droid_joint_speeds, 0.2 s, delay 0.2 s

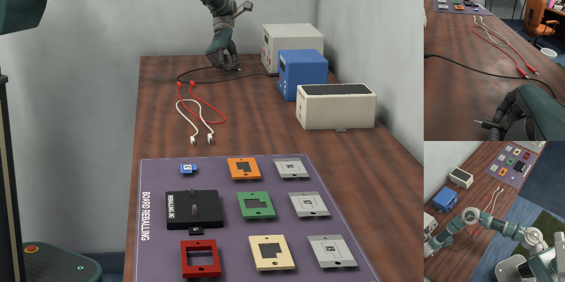R joints 92 49 -121 64 -87 107 25, 485 -469 9, -2 -44 -90, -100 5 0, 0, tips 17 35 105, 19 57 107, 7 43 66, -9 40 58, -21 40 53. Torso joints 676. Base. Camera -1245 -1471 536, 79 49 -35, 53 -85 0

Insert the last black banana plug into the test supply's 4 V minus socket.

[0.25, 0.31, -0.06, 0.55, -0.46, -0.19, -0.41, 0.99, 0.000, 0.000, 0.000, 0.000, 0.000, 0.000, 0.000, 0.001, 0.005, 0.001, 0.005, 0.009, -0.003, 0.002, 0.007, 0.000, 0.000, 0.000, 0.00]
